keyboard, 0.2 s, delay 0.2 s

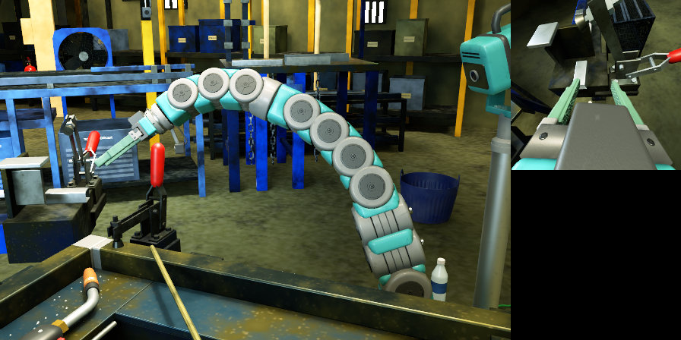R -344 300 1098, -80 57 -18, -5 23 97, 60. Camera 1235, 0 28 96, 100 1 0

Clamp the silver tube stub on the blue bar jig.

> a3 w29 k7 e2 j2
